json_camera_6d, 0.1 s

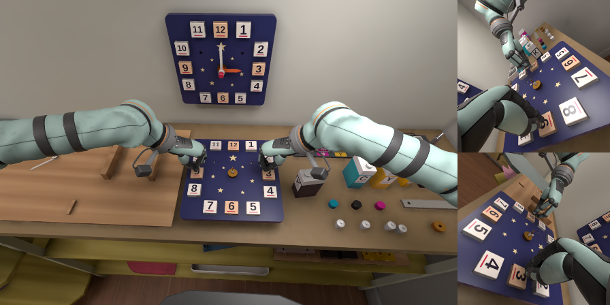R 103 40 554, 1 61 79, -92 -30 24, 0, tips 13 41 103, 17 48 105, 4 40 104. L -85 40 555, 1 61 79, -96 24 -17, 0, tips 10 -37 103, 17 -39 104, 3 -41 105. Base. Head 3 44. Camera 541, -1 -61 -79
{"right": {"position": [0.103, 0.040, 0.554], "rotation": [-0.388, 0.730, -0.563, -0.922, -0.304, 0.241], "gripper": 0.000, "thumb": [0.013, 0.041, 0.103], "index": [0.017, 0.048, 0.105], "middle": [0.004, 0.040, 0.104]}, "left": {"position": [-0.085, 0.040, 0.555], "rotation": [0.294, 0.755, -0.586, -0.956, 0.238, -0.173], "gripper": 0.000, "thumb": [0.010, -0.037, 0.103], "index": [0.017, -0.039, 0.104], "middle": [0.003, -0.041, 0.105]}, "base": [0.000, 0.000, 0.000], "head": [0.049, 0.766]}

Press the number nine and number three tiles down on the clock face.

{"right": {"position": [0.104, 0.016, 0.563], "rotation": [-0.388, 0.732, -0.561, -0.922, -0.303, 0.243], "gripper": 0.000, "thumb": [0.014, 0.050, 0.099], "index": [0.017, 0.040, 0.102], "middle": [0.004, 0.038, 0.103]}, "left": {"position": [-0.087, 0.058, 0.533], "rotation": [0.293, 0.756, -0.585, -0.956, 0.239, -0.171], "gripper": 0.000, "thumb": [0.014, -0.048, 0.099], "index": [0.016, -0.032, 0.102], "middle": [0.003, -0.037, 0.103]}, "base": [0.000, 0.000, 0.000], "head": [0.050, 0.765]}
